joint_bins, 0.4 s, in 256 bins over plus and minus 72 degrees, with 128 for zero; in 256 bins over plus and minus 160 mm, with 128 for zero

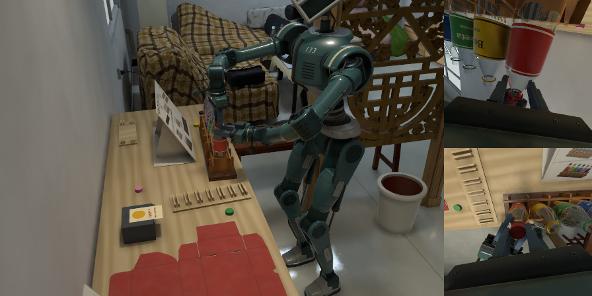R joints 80 13 -78 82 -101 98 68, 485 -16 244, 0 0 -100, -1 -100 0, 30. L joints 71 31 -119 107 -55 -54 -52, 486 -17 208, 75 -66 0, 66 75 0, 40. Torso joints 469. Base. Camera 952 1461 971, -27 -83 -48, -94 33 -4

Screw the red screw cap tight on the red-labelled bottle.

127 128 130 128 127 129 159 0 128 128 128 128 128 128 128 78 128 128 128 128
